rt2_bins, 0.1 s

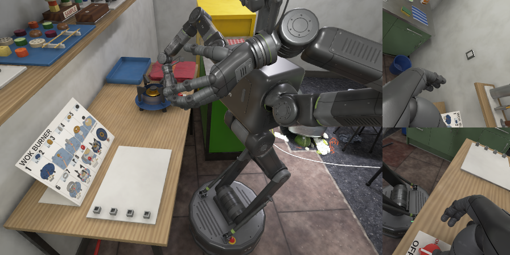R 119 -511 106, -30 14 -94, 49 87 -3, 47, tips 14 16 125, 24 78 126, 6 78 126, -10 40 66, -21 39 60. L 378 216 684, 68 -72 -16, -63 -68 36, 96, tips 15 12 123, 21 -106 124, 4 -106 125, -13 -107 122, -28 -104 102. Base. Camera 527 593 901, -30 -67 -68, -91 42 -1

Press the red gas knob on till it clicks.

0 127 126 140 128 128 128 78 128 125 128 128 131 128 128 131 128 128 128 128 128 128 128 128 128 128 128 128 128 0 128 128 128 128 128 128 128 128 128 128 128 128 128 128 128 128 128 128
